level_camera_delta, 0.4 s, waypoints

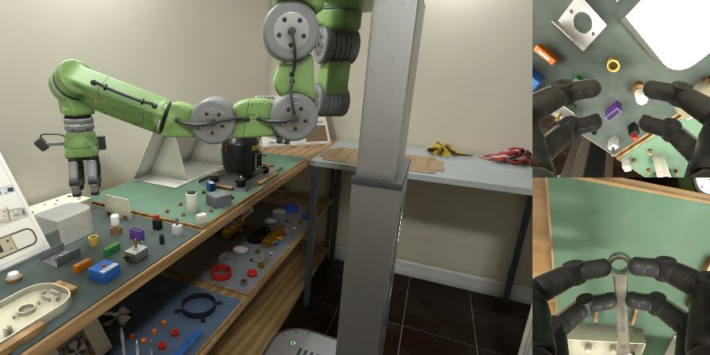R 88 342 1643, -1 100 -5, -25 -5 -97, 13, tips 18 -15 130, 18 14 130, -18 11 130, -18 -12 130. L -409 296 808, 0 100 3, -35 -3 94, 35, tips 18 26 131, 18 -25 131, -18 -26 131, -18 25 130. Base. Camera 1248, 1 29 96, 100 -2 0

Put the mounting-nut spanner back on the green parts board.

R529526531503407504487t501509494i502485491m502485490r502515492 L500500500500500500501t500500500i500500500m500500500r500500501 B500500500
